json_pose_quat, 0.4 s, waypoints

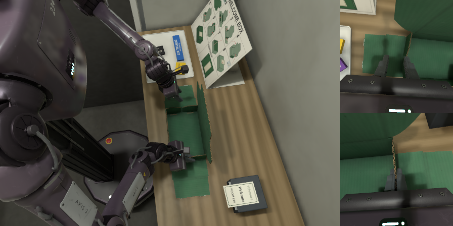R 414 -153 825, 64 -3 -76, -5 -100 0, 2. L 404 111 906, 39 -5 -92, -3 -100 5, 34. Base. Camera 322 -374 1775, 3 42 -91, 99 -14 -3
{"right": {"position": [0.414, -0.153, 0.825], "rotation": [0.007, 0.939, -0.023, 0.343], "gripper": 0.002}, "left": {"position": [0.404, 0.111, 0.906], "rotation": [0.026, 0.979, -0.011, 0.201], "gripper": 0.034}, "base": [0.000, 0.000, 0.000]}

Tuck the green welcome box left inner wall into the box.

{"right": {"position": [0.413, -0.155, 0.818], "rotation": [0.010, 0.936, -0.023, 0.350], "gripper": 0.000}, "left": {"position": [0.402, 0.186, 0.867], "rotation": [0.047, 0.988, -0.006, 0.147], "gripper": 0.051}}
